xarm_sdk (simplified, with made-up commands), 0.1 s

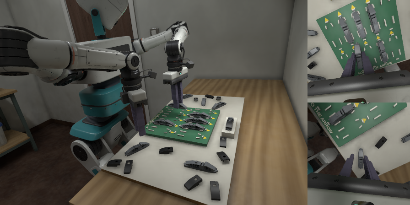R 327 -192 84, 0 0 -100, 76 -65 0, 34. L 395 56 86, 1 0 -100, -26 -96 0, 22. Base. Camera 667 -684 426, -44 82 -37, 89 43 -12
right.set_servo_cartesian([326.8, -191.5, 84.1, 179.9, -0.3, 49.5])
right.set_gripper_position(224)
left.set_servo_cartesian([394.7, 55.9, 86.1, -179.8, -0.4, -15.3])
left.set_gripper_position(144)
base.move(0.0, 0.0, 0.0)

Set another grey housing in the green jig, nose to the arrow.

right.set_servo_cartesian([323.6, -211.4, 72.1, 179.9, -0.3, 56.0])
left.set_servo_cartesian([366.2, 26.4, 76.1, -180.2, 0.2, -4.8])
left.set_gripper_position(0)
